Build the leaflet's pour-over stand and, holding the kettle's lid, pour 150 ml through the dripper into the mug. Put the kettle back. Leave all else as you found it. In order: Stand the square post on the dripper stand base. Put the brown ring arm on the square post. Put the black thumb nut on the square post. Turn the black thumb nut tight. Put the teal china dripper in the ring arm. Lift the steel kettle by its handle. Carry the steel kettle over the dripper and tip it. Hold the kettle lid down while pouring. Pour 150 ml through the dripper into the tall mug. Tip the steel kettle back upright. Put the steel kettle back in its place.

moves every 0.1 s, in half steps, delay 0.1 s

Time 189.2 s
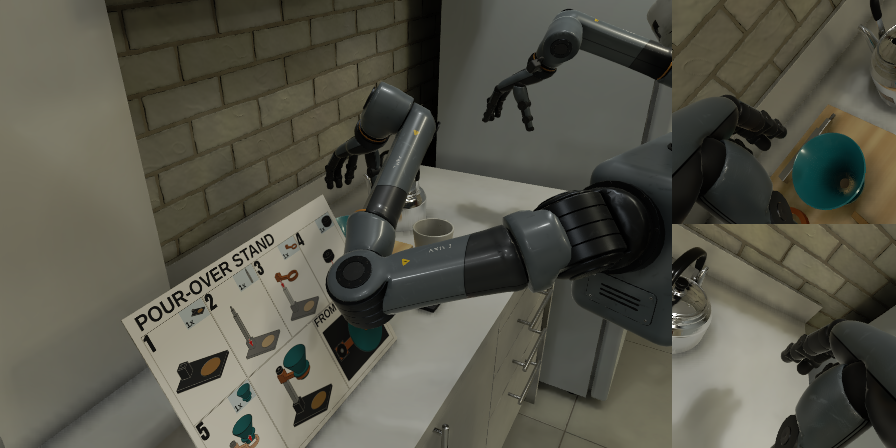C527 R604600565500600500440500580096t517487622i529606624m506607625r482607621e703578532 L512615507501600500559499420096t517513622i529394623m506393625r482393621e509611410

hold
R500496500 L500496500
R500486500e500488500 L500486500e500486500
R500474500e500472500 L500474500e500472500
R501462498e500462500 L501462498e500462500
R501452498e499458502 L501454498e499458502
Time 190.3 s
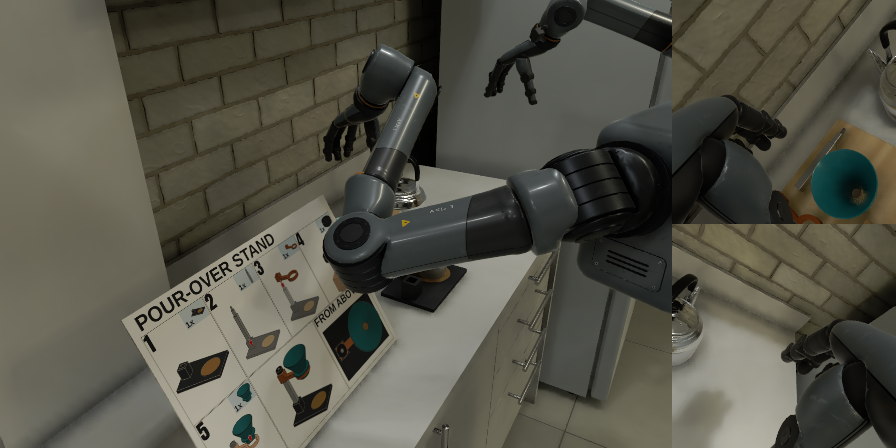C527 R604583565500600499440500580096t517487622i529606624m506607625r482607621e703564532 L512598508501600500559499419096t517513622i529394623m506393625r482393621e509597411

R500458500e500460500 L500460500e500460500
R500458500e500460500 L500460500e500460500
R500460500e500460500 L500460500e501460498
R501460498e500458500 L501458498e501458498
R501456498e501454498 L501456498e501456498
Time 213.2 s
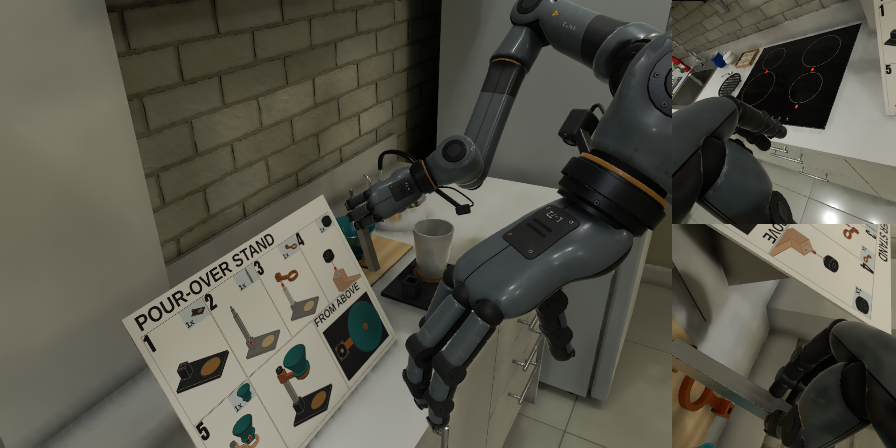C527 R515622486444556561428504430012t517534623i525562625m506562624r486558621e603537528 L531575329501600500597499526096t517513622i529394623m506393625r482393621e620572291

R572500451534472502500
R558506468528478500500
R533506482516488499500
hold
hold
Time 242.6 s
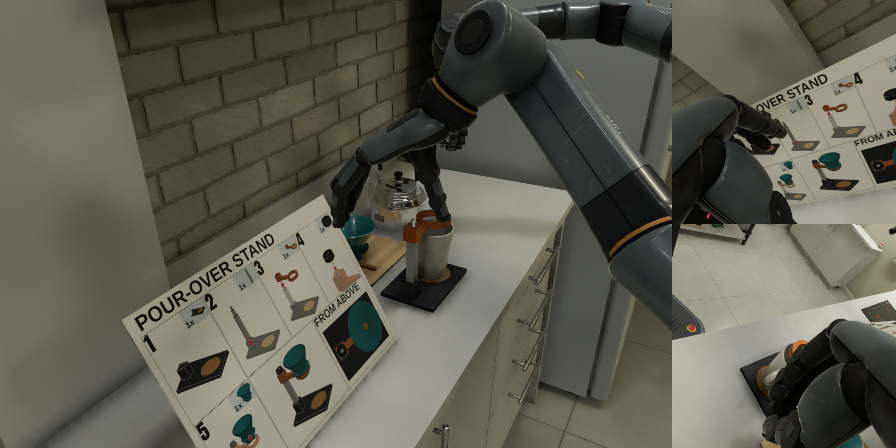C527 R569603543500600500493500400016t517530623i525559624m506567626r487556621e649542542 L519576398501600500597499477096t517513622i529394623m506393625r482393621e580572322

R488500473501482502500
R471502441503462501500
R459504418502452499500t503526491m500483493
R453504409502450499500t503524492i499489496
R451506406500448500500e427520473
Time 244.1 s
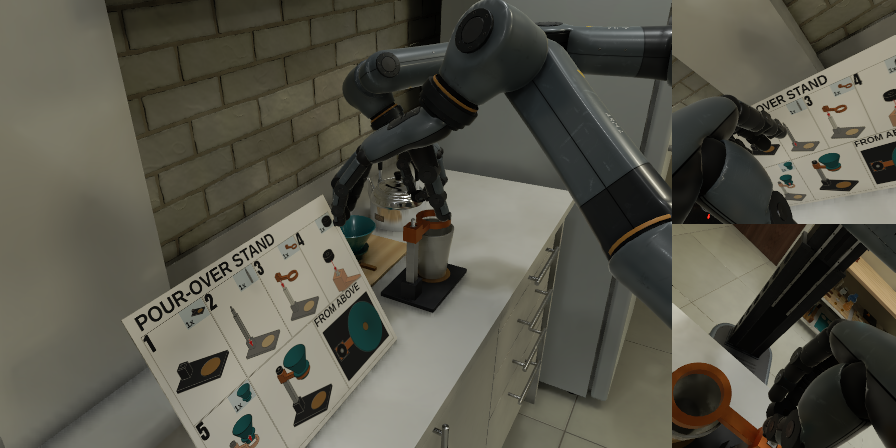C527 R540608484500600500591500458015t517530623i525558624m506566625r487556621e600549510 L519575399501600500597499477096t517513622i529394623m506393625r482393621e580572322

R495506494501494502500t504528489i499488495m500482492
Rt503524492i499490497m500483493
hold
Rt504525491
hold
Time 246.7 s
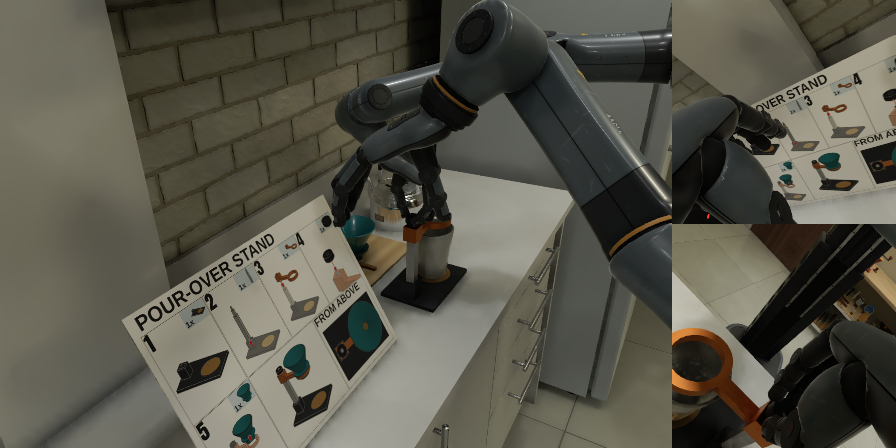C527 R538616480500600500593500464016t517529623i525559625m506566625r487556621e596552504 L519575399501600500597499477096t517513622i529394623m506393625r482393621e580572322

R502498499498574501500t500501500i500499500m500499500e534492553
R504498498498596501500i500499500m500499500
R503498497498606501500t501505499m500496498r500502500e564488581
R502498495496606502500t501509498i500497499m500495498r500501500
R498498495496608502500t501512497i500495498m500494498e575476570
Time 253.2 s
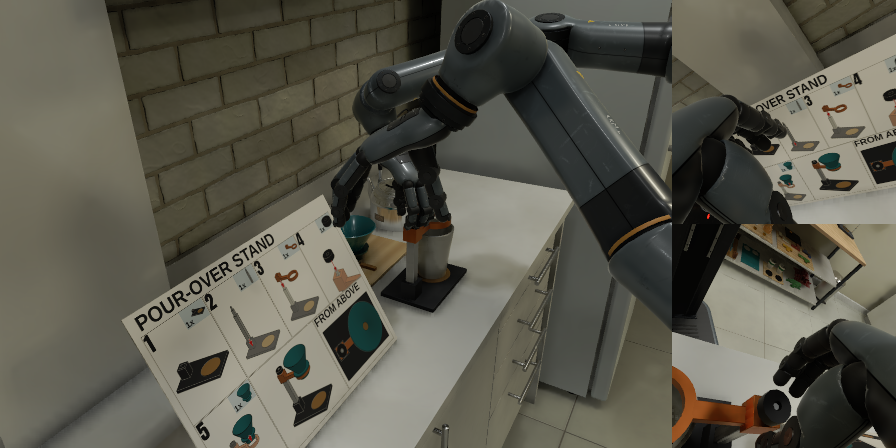C527 R536617479499600498561499421043t517516624i526576625m506576625r485576621e601547512 L519575399501600500597499477096t517513622i529394623m506393625r482393621e580572322

R502498499504432500500
R501500502504464500500
hold
hold
hold
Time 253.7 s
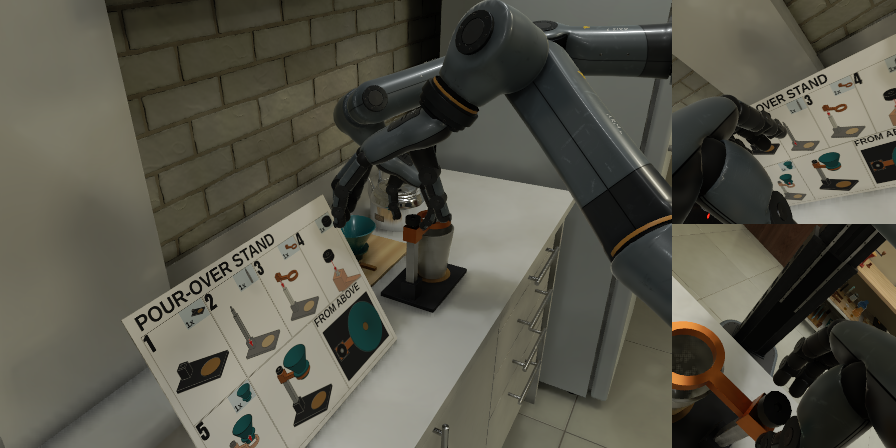C527 R537617479500600499592500462043t517516624i526576625m506576625r485576621e595548501 L519575398501600500597499477096t517513622i529394623m506393625r482393621e580572322

hold
hold
hold
hold
Re502516504 Le498500501
Rt500505500i500496500m500495500r500495500
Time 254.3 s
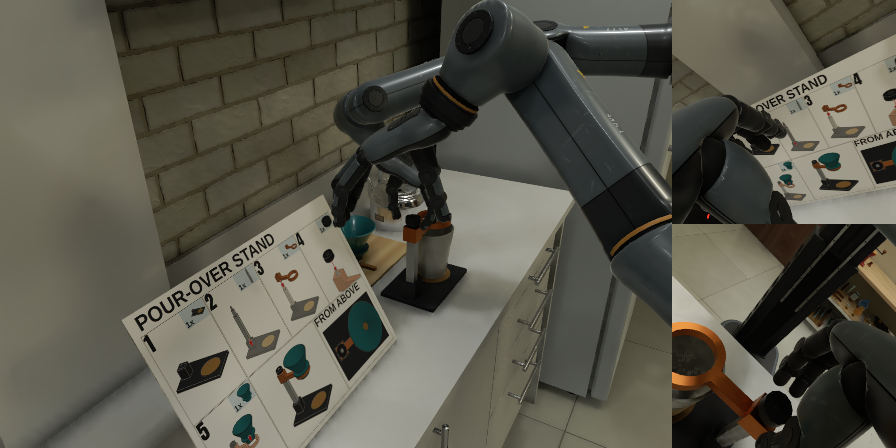C527 R537617479500600500592500461043t517516624i526576625m506576625r485576621e595548501 L519575399501600500597499477096t517513622i529394623m506393625r482393621e580572322

R501502502t500511500i499490500m500490500r501490500
Rt500512500i499488500m500488500r501488500
Rt500505500i500495500m500499500r501494500
Rt501503499m500500499r500496500
Rt501506498i500497499m500500499
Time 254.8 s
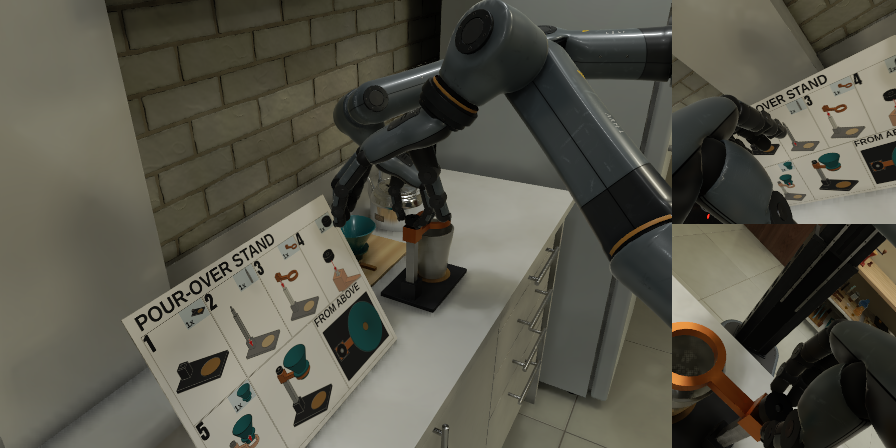C527 R536617479500600500592500461024t516526624i525567625m506566625r486565621e595550502 L519575399501600500597499477096t517513622i529394623m506393625r482393621e580572322

R500500500500508500500t501510497i500495498m500497499
R500500500500532500500t501508498i500494498
R499498503500560500500t501509498i499492498m500496499r500498500
R500498504500588500500
R500498504498608501500
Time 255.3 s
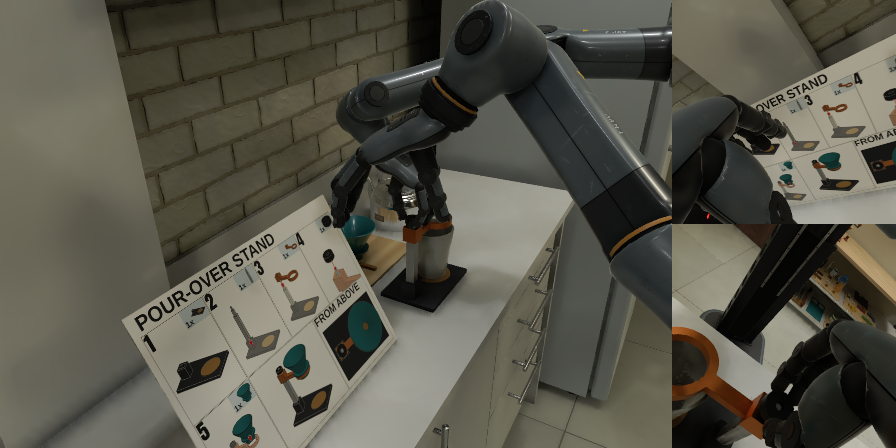C527 R536617479500600500581500441022t516529623i525568624m506566624r486563621e597550506 L519576398501600500597499477096t517513622i529394623m506393625r482393621e580572322

R500498504496614502500r500499500
R499498503496616502500
R499498503496616502500e585466574
R499496503496608502500
R498496501497592503500
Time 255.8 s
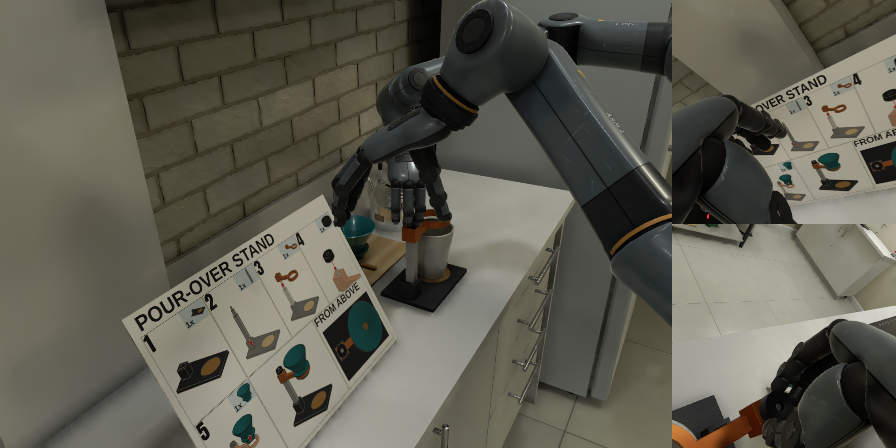C527 R536617479501600501490501401021t516529623i525567624m506566624r486561621e616546528 L519575399501600500597499477096t517513622i529394623m506393625r482393621e580571322

R498496501499578503500
R498496501499572503500
R498496501499566503500e522462505
R500496500496560502500
R499498498498558501500e519522513
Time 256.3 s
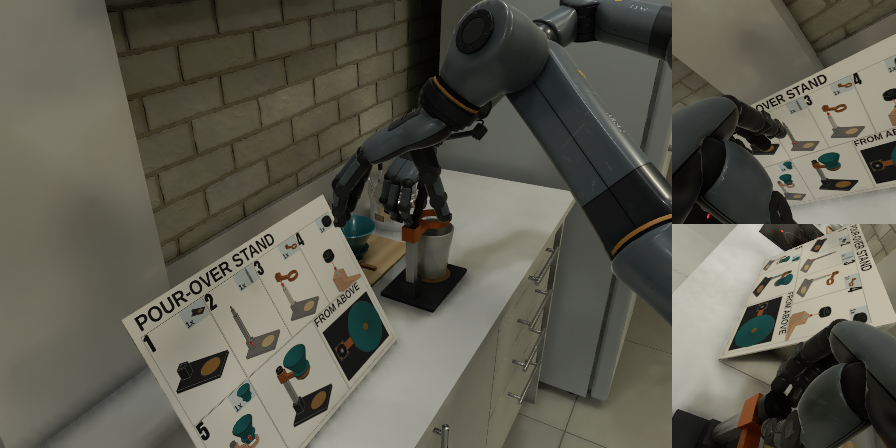C527 R537618479501600501425501434021t517528623i525567625m506565624r486561621e627536533 L519575398501600500597499477096t517513622i529394623m506393625r482393621e580571322

R499498498498566501500e522558519
R500498500498580501500e513578514
R500498500498592501500
R498498501499604503500
R497498499501612502500
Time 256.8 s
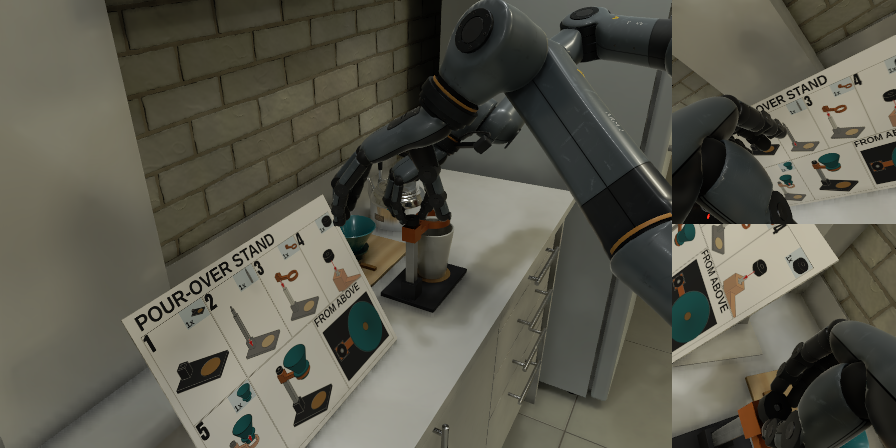C527 R537617479501600500400501497021t516528623i525567624m506565624r486561621e630548536 L519575399501600500597499477096t517513622i529394623m506393625r482393621e580571322

R497498499500616500500t502511498r500499500
R497500499500616500500e422528443
R498500501500616500500e420518433
R500500500500614500500e424508429
R499500498501614497500e427472425
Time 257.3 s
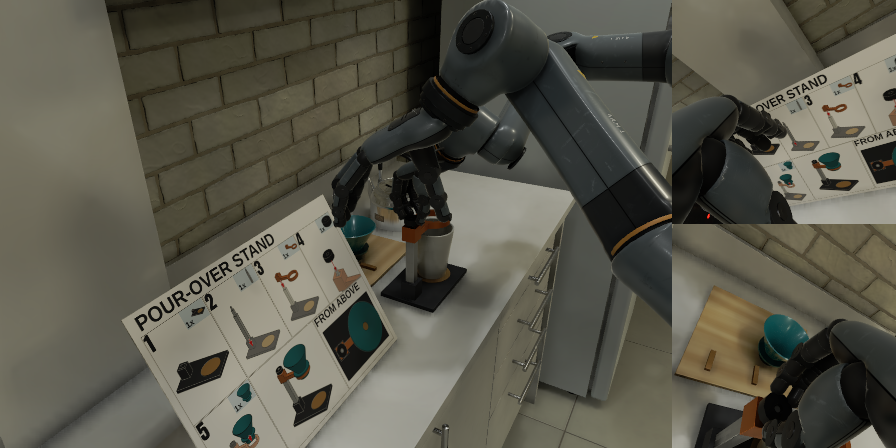C527 R537617479500600499449501586021t515527624i525566624m506564624r486561621e612557524 L519575398501600500597499477096t517513622i529394623m506393625r482393621e580572322

R499500498500612496500e429440420
R500500500501596497500e448438433
R500500500501574497500t504511497e465448446 Le500502500
R500498500499542498500
R500498500500516500500
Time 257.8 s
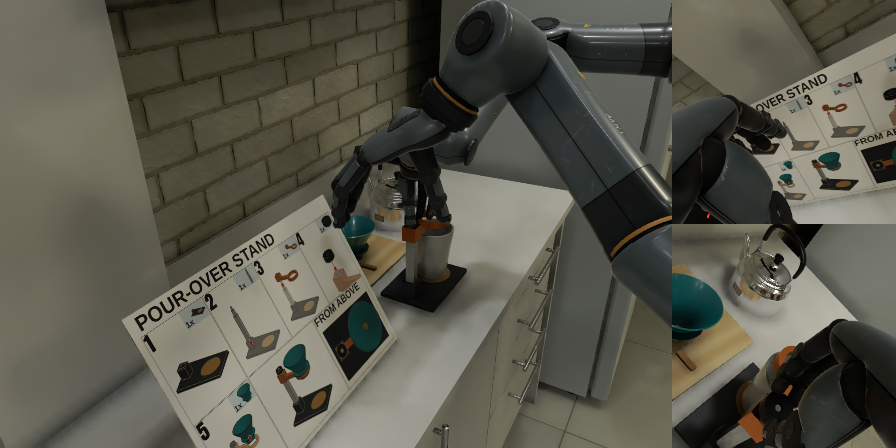C527 R537617479500600500537500593021t516528623i525566624m506565624r486560621e598547506 L519576398501600500597499477096t517513622i529394623m506393625r482393621e580572322

hold
hold
hold
R501500502499498498500t502507499i500495499m500498500e498486496
Rt500501500i500499500m500499500e498480495
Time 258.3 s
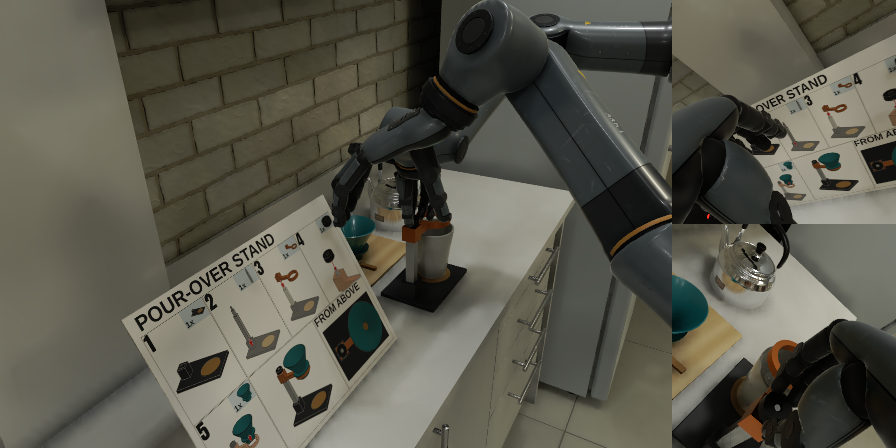C527 R537617479500600500543500590021t516528623i525567625m506565624r486560621e597546505 L519575398501600500597499477096t517513622i529394623m506393625r482393621e580572322

R500498500500496500500t500499500i500501500m500501500r500501500
R500500500500490500500t500499500i500502500m500502500r500502500e499486498
R500500500500476500500t500498500i500502500m500503500r500503500e505482506
R500498500500458500500t500498500i500502500m500503500r500503500
R498498501501428502500t500493500i501506500m500507500r499509500
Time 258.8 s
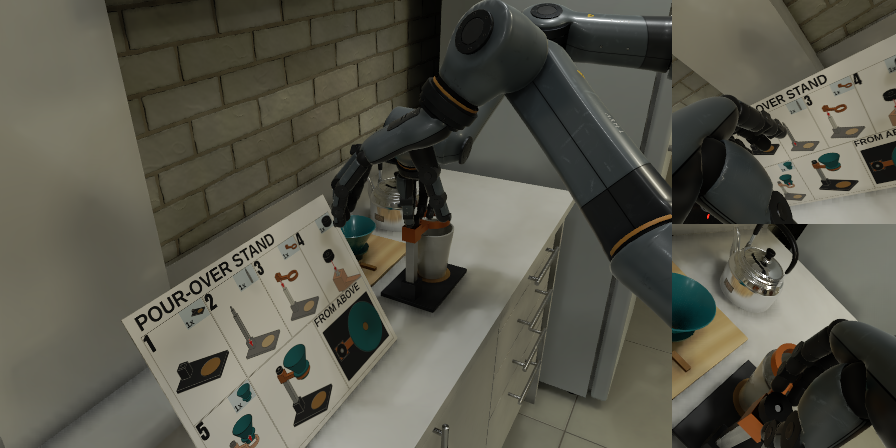C527 R537617479500600500534500594025t516526624i526569625m506567624r486562621e597541505 L519575399501600500597499477096t517513622i529394623m506393625r482393621e580572322

R499500503501400502500t500492500i501507500m500508500r499514500
R503498501502388499500r499511500
R503498501502384499500t501496500
R501500502501384502500
R501500502501384502500m500501501e578486566
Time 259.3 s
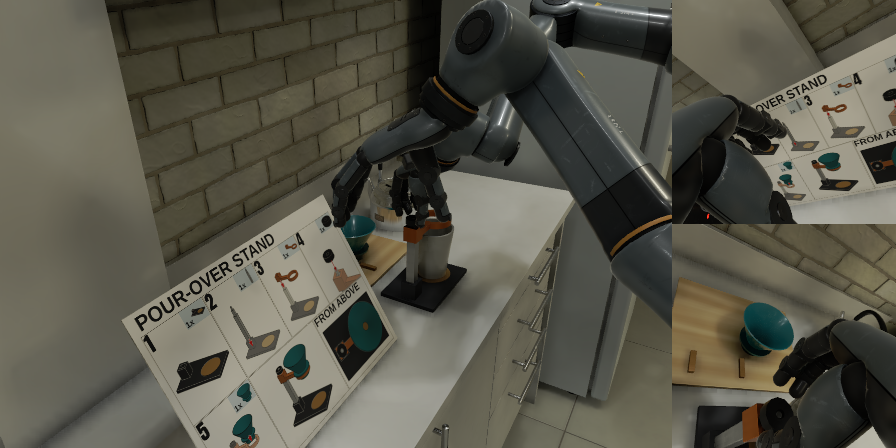C527 R536617479501600500448500586042t516518624i526576625m506576624r485576621e608536519 L519575399501600500597499477096t517513622i529394623m506393625r482393621e580572322

R501500502500384500500
R501500502500388500500e567486542
R501500502500394500500
R500498500500402500500
R498498501498418501500e508464494
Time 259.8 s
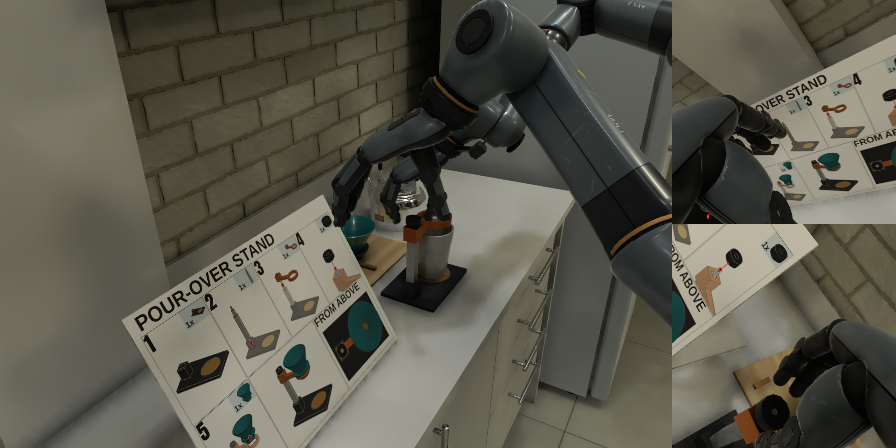C527 R537618479501600501400501498043t517517624i526576625m506577625r485576621e626532532 L519575399501600500597499477096t517513622i529394623m506393625r482393621e580572322

R496498502498440501500
R496496500500454500500
R496498502501458502500e483476481
R496498502501458502500e494512501
R499500503502454499500e501548517
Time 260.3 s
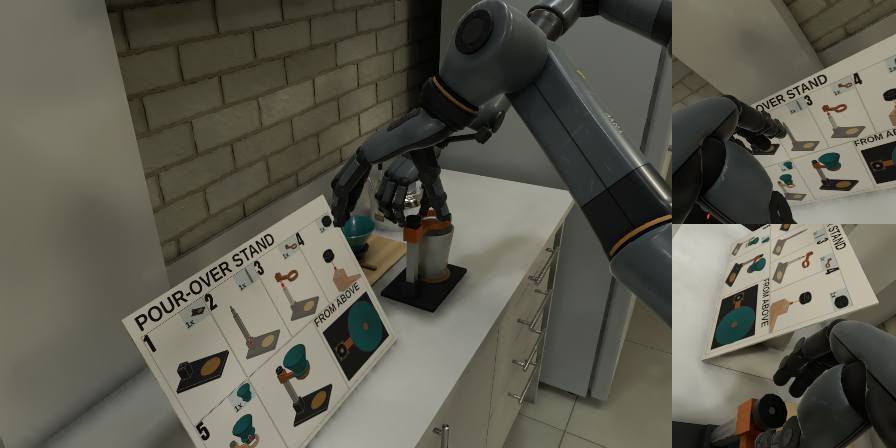C527 R536617479500600500418500443043t517517624i526576625m506577625r485576621e624523528 L519575398501600500597499477096t517513622i529394623m506393625r482393621e580572322

R502502504501444497500e497570519
R503502501501434497500
R502502499502426499500
R499500498502410499500
R501502497502394499500e429546453
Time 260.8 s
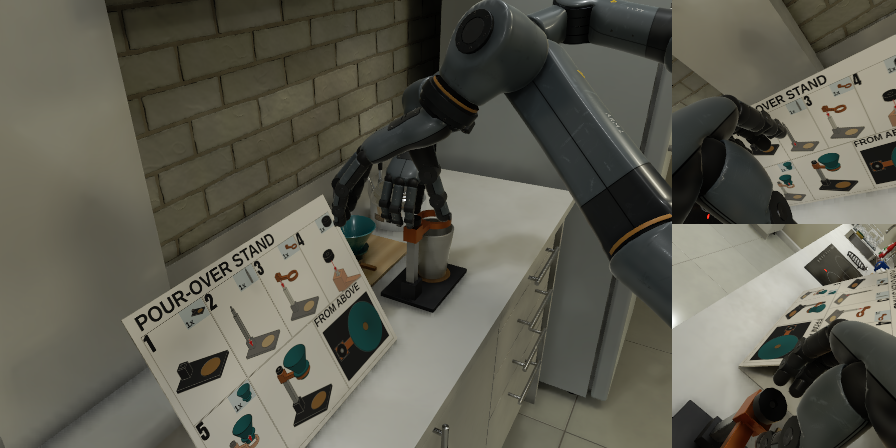C527 R536617479500600501460501408043t517517624i526576625m506577625r485576621e621539530 L519575399501600500597499477096t517513622i529394623m506393625r482393621e580572322

R500502496501386497500
R501502497502384499500
R503504497504384498500e423522412
R504500498505388498500e432502406
R502496499506406499500
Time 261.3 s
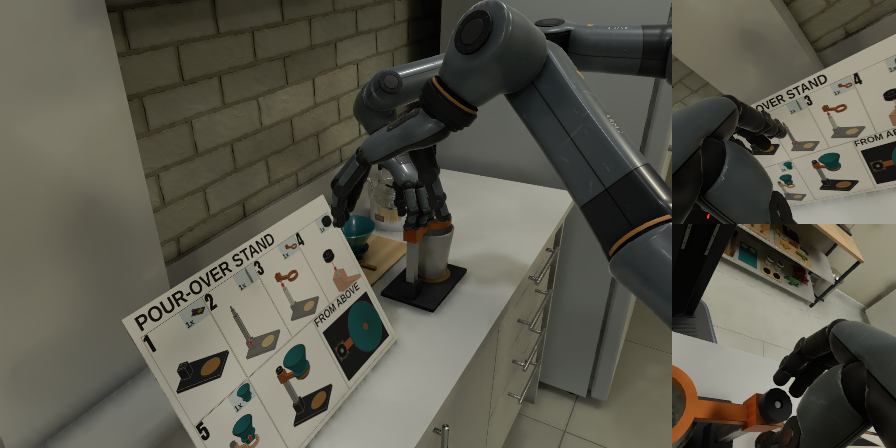C527 R536618479499600498559499420043t517517624i526576625m506577625r485576621e602549513 L519576399501600500597499477096t517513622i529394623m506393625r482393621e580572322

R500498500504430500500
R501500502504460498500
hold
hold
hold
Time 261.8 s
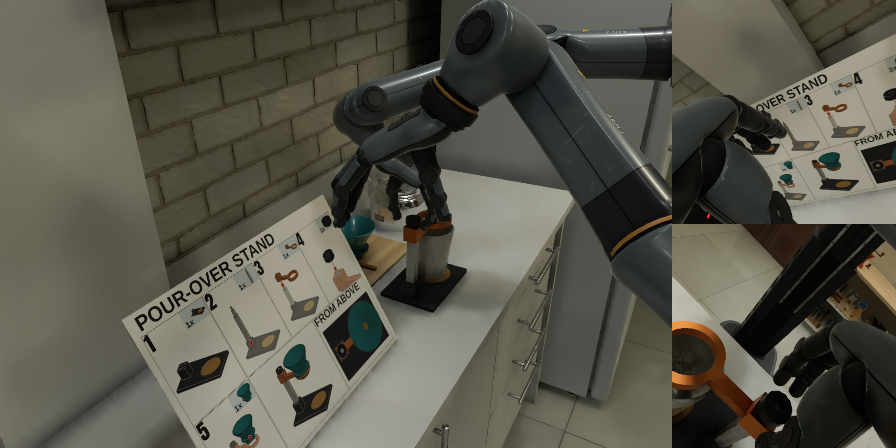C527 R537617479500600499592499462043t517517624i526576625m506577625r485576621e595550501 L519575398501600500597499477096t517513622i529394623m506393625r482393621e580572322

hold
hold
hold
R501500502
hold
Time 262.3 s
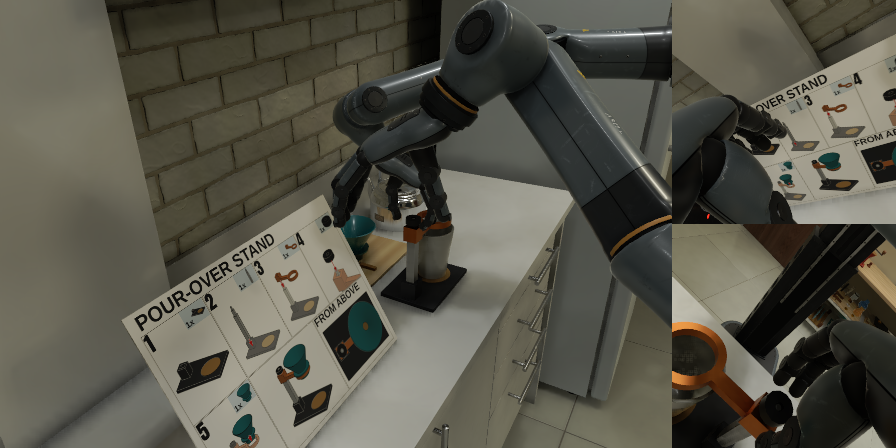C527 R537617479500600500592500461043t517517624i526576625m506577625r485576621e595550501 L519575398501600500597499477096t517513622i529394623m506393625r482393621e580572322

hold
hold
R500500500501500502500t500506500i499494500m500494500r501494500
Rt500512500i499489500m500488500r501488500
Rt500512500i499488500m500487500r501487500
Rt500510500i499494500m500494500r501494500
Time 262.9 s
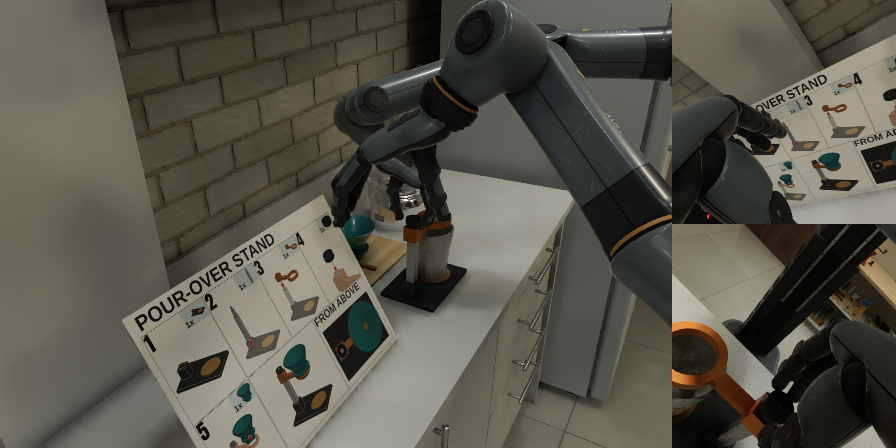C527 R536617479500600500592500461028t517524624i526569625m506568625r486568621e595550502 L519575399501600500597499477096t517513622i529394623m506393625r482393621e580572322

Rt500499500i500498500r500495499
R502500499500504500500t500504499i500497499m500499499r500496500
R500500500500524500500t501508497i500494498m500497498
R500500500498550501500t501512497i499493498m500497498e516494530 Le500500500
R499500503498580501500
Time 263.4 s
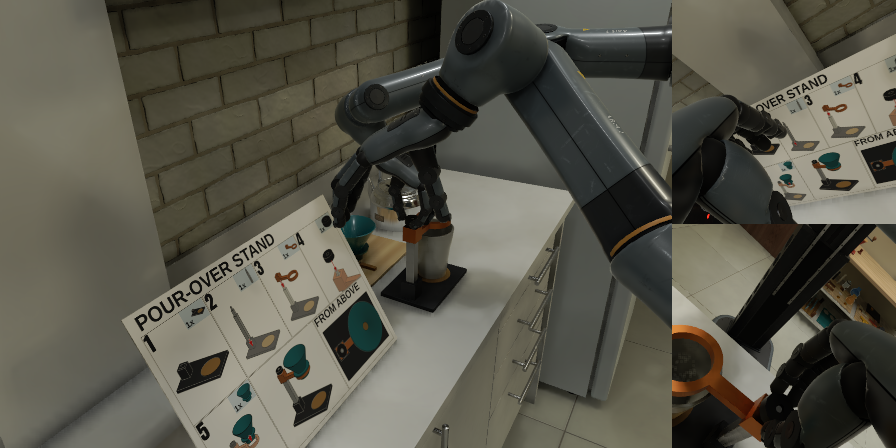C527 R536617479500600501587501450022t516527623i525566625m506565625r486560621e596550503 L519576398501600500597499477096t517513622i529394623m506393625r482393621e580572322

R500498504498602501500t502512497i499492498m500495499r500498500e550484574
R500498504498610501500
R499498503496614502500e574472583
R499498503496614502500
R499496503496612502500e576450558
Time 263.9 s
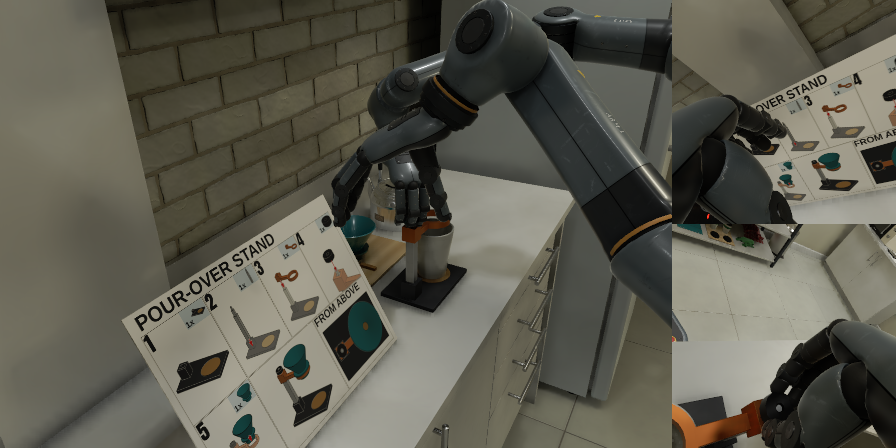C527 R537618479500600501509501400021t516528623i525566625m506565625r486558621e609545522 L519575399501600500597499477096t517513622i529394623m506393625r482393621e580572322

R497496503497598503500
R497496503499582503500
R496496502499572503500
R496496502499562503500e517442494
R498496501499550503500
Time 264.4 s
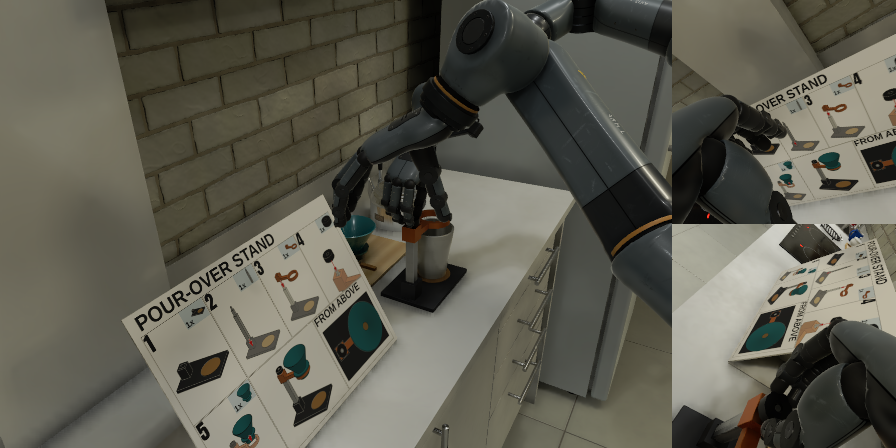C527 R537618479501600501433501425021t517528623i525566625m506564625r486558621e623532530 L519575398501600500597499477096t517513622i529394623m506393625r482393621e580572322

R498496501499546503500e508466492
R500496500498544501500
R500496500498546501500
R500498500498558501500
R500498500498574501500
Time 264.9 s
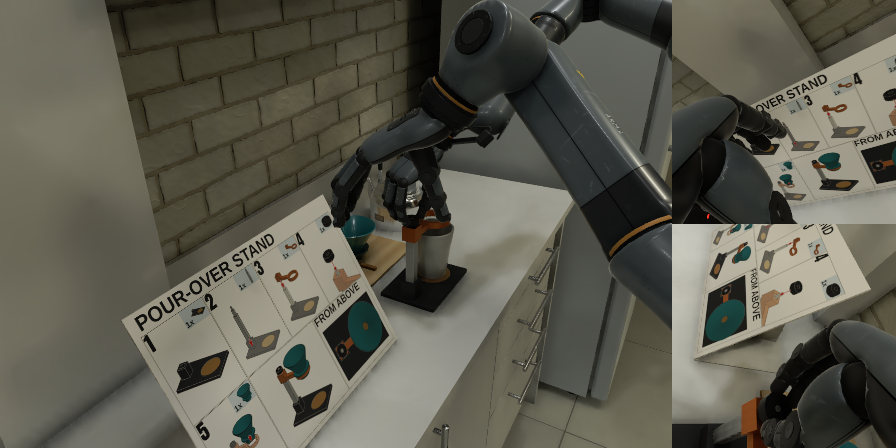C527 R537618479501600501408501462021t517527623i525566625m506564625r486558621e626526530 L519575399501600500597499477096t517513622i529394623m506393625r482393621e580572322

R500498500499584503500e487530501
R499498498499596503500
R497498499498608501500e448512471
R497498499498612501500
R499498498498612501500e426510443
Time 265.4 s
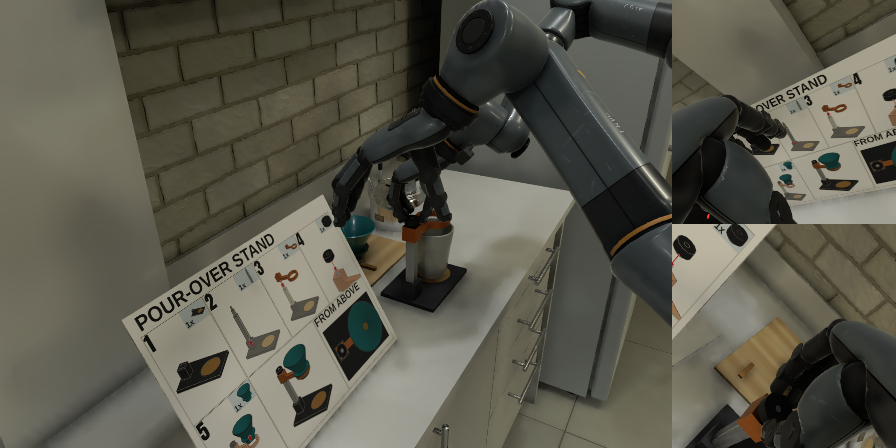C527 R537618479501600500412501547021t517527623i525566625m506564625r486558621e620534529 L519575399501600500597499477096t517513622i529394623m506393625r482393621e580572322

R499498498498614501500
R499498498499614498500e433518433
R500498500499614498500
R501498497499608498500e450524437
R501498497499590498500t504512497
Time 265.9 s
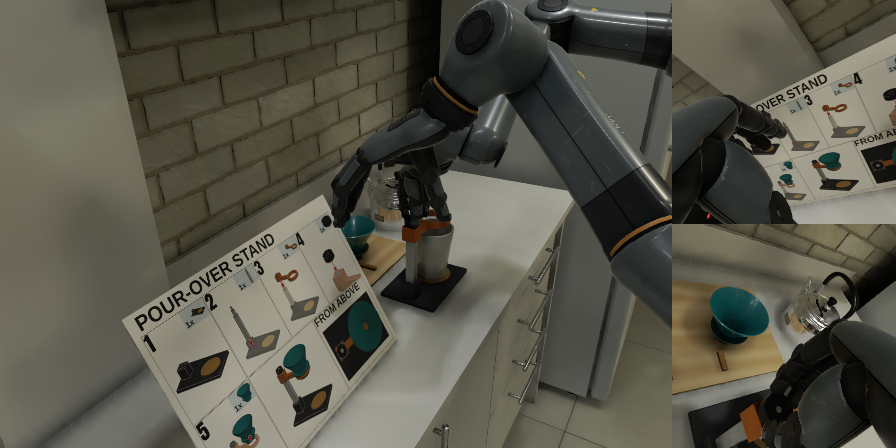C527 R537618479499600499497501600021t516527623i525565625m506564625r486558621e603539513 L519576398501600500597499477096t517513622i529394623m506393625r482393621e580572322

R502500499499566498500e477506462
R502498499499536498500
R502498499
hold
hold
